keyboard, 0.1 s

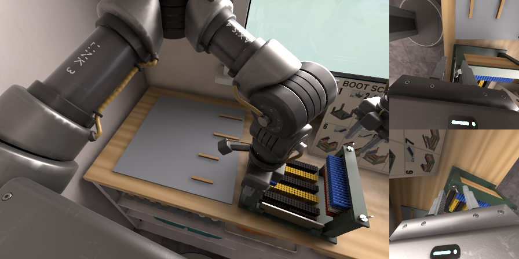R 469 425 321, 0 100 0, 25 0 -97, 42. L 143 446 203, 0 100 0, 47 0 88, 35. Base. Camera 629, 0 76 66, 100 0 0

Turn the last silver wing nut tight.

-
